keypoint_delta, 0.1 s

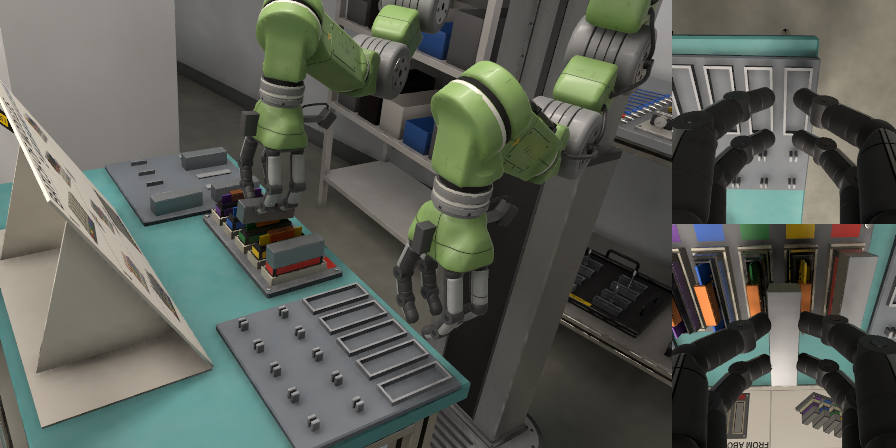R -58 436 793, -7 100 -5, 54 0 -84, 16, tips 18 -15 146, 18 17 146, -18 16 146, -18 -16 145. L 157 447 565, 0 100 0, 52 0 -85, 13, tips 19 14 146, 18 -15 146, -18 -15 146, -18 15 146. Base. Camera 542, 5 51 86, 100 -10 0

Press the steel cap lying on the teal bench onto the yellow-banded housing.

R523505494509499489493499513t500530482i500457472m500457471r500543473 L500500500502500496497500504t500500500i500500500m500499500r500500500 B500500500
